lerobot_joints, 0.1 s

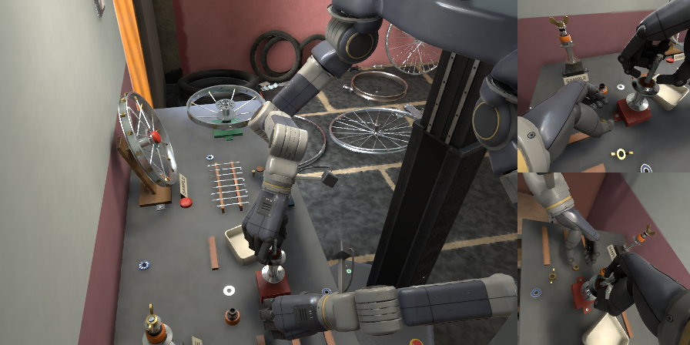R joints 18 41 -69 101 26 -79 33, 454 45 947, -4 7 -100, 87 49 0, 13, tips 18 27 106, 17 67 108, 6 43 74, -10 40 66, -22 39 59. L joints 68 53 -100 90 87 -41 2, 475 126 886, -19 -55 -82, -94 34 -1, 34, tips 15 -23 124, 21 -71 126, 4 -71 126, -13 -72 122, -28 -74 110. Torso joints 634. Base. Camera 749 489 1617, -39 -66 -64, -86 51 0
{"right_j1.pos": 18.4, "right_j2.pos": 41.4, "right_j3.pos": -68.7, "right_j4.pos": 101.3, "right_j5.pos": 25.5, "right_j6.pos": -78.7, "right_j7.pos": 33.4, "right_grip.pos": 14, "right_thumb_x.pos": 17.6, "right_thumb_y.pos": 26.9, "right_thumb_z.pos": 106.2, "right_index_x.pos": 17.2, "right_index_y.pos": 67.0, "right_index_z.pos": 108.0, "right_middle_x.pos": 6.5, "right_middle_y.pos": 43.3, "right_middle_z.pos": 74.2, "right_ring_x.pos": -10.0, "right_ring_y.pos": 40.2, "right_ring_z.pos": 66.0, "right_little_x.pos": -21.6, "right_little_y.pos": 39.4, "right_little_z.pos": 59.1, "left_j1.pos": 67.8, "left_j2.pos": 53.4, "left_j3.pos": -100.4, "left_j4.pos": 89.7, "left_j5.pos": 87.3, "left_j6.pos": -40.8, "left_j7.pos": 2.1, "left_grip.pos": 35, "left_thumb_x.pos": 15.5, "left_thumb_y.pos": -22.5, "left_thumb_z.pos": 124.3, "left_index_x.pos": 21.4, "left_index_y.pos": -70.9, "left_index_z.pos": 125.5, "left_middle_x.pos": 4.3, "left_middle_y.pos": -71.3, "left_middle_z.pos": 125.6, "left_ring_x.pos": -12.6, "left_ring_y.pos": -71.8, "left_ring_z.pos": 121.6, "left_little_x.pos": -27.6, "left_little_y.pos": -73.8, "left_little_z.pos": 109.6, "t1.pos": 634.4, "forward.pos": 0.0, "left.pos": 0.0, "turn_left.pos": 0.0}

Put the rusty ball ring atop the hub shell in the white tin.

{"right_j1.pos": 18.9, "right_j2.pos": 40.5, "right_j3.pos": -69.3, "right_j4.pos": 101.0, "right_j5.pos": 24.8, "right_j6.pos": -77.8, "right_j7.pos": 33.1, "right_grip.pos": 7, "right_thumb_x.pos": 17.6, "right_thumb_y.pos": 31.9, "right_thumb_z.pos": 106.3, "right_index_x.pos": 18.2, "right_index_y.pos": 62.0, "right_index_z.pos": 108.0, "right_middle_x.pos": 6.4, "right_middle_y.pos": 43.4, "right_middle_z.pos": 73.8, "right_ring_x.pos": -10.0, "right_ring_y.pos": 40.2, "right_ring_z.pos": 66.1, "right_little_x.pos": -21.3, "right_little_y.pos": 39.6, "right_little_z.pos": 58.9, "left_j1.pos": 68.1, "left_j2.pos": 46.4, "left_j3.pos": -92.5, "left_j4.pos": 80.0, "left_j5.pos": 107.1, "left_j6.pos": -50.9, "left_j7.pos": -12.6, "left_grip.pos": 35, "left_thumb_x.pos": 15.3, "left_thumb_y.pos": -22.1, "left_thumb_z.pos": 124.7, "left_index_x.pos": 21.4, "left_index_y.pos": -70.2, "left_index_z.pos": 125.5, "left_middle_x.pos": 4.3, "left_middle_y.pos": -71.1, "left_middle_z.pos": 125.6, "left_ring_x.pos": -12.6, "left_ring_y.pos": -71.7, "left_ring_z.pos": 121.6, "left_little_x.pos": -27.4, "left_little_y.pos": -74.5, "left_little_z.pos": 109.5, "t1.pos": 634.5, "forward.pos": 0.0, "left.pos": 0.0, "turn_left.pos": 0.0}
